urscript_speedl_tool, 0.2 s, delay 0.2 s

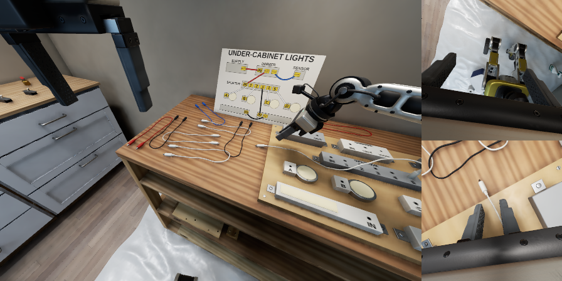R 254 313 392, -36 88 30, 64 0 77, 26. L -149 84 186, 0 100 0, 99 0 -15, 110. Base. Head 8 41. Camera 398, 0 66 75, 100 0 0

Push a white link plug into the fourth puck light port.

speedl(in_tool([-0.006, -0.003, 0.061, 0.14, 0.10, -0.20]), a=5) # right
rq_move(194) # right
speedl(in_tool([0.000, 0.000, 0.000, 0.00, 0.00, 0.00]), a=5) # left
rq_move(0) # left
set_base([0.000, 0.000, 0.00])
set_head([0.00, 0.00])
